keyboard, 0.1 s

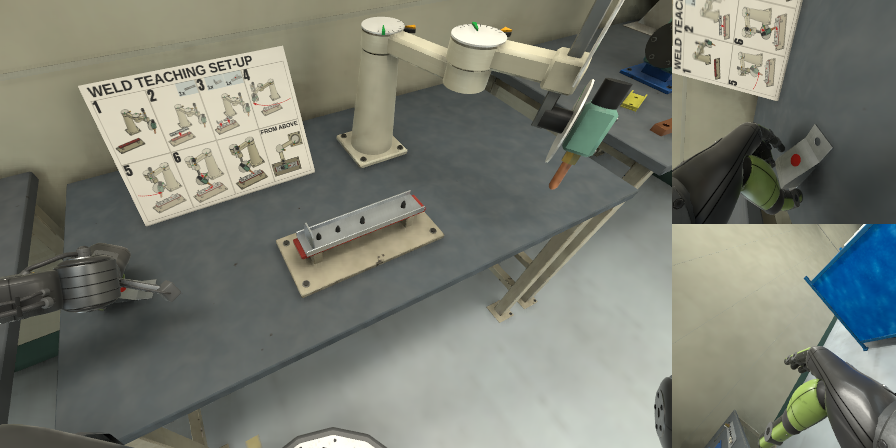R 517 136 195, 71 8 70, 70 -11 -71, 96, tips 15 -12 123, 21 106 124, 4 106 125, -13 107 122, -28 104 102. L -430 557 312, -53 85 -8, 14 0 -99, 39, tips 15 -10 124, 15 -84 125, 6 -43 74, -10 -40 66, -22 -39 60. Base. Head 10 50. Camera 584, 0 77 64, 100 0 0

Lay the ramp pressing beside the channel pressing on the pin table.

L> x10 thumb 0 -13 0 index 0 12 0
